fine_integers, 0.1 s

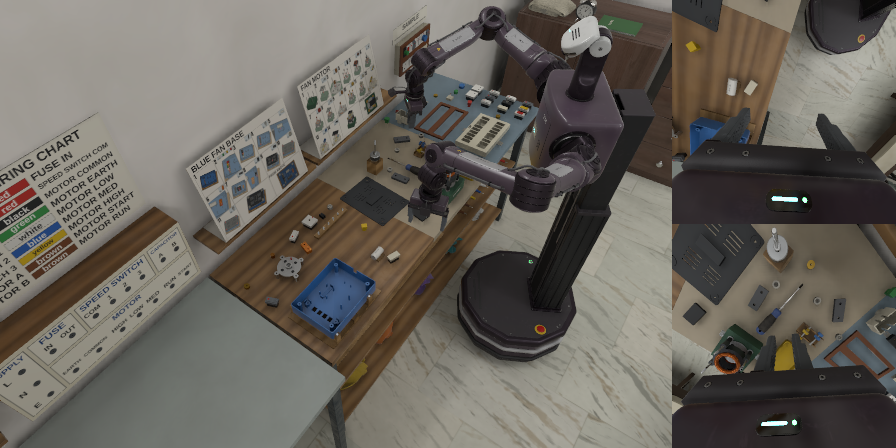R 553 -248 230, 4 2 -100, 26 -97 0, 22. L 481 279 237, 0 0 -100, -96 27 0, 96. Base. Camera 555 1332 1440, 14 -64 -76, -99 -14 -6
55287,-24791,23007,-31039,-4103,-725,2225,48075,27910,23724,18914,-25073,0,9583,0,0,0

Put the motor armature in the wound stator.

60651,-22890,22513,-30970,-4098,-1576,2225,48062,27930,23731,18914,-25069,12,9582,-8,-5,-2
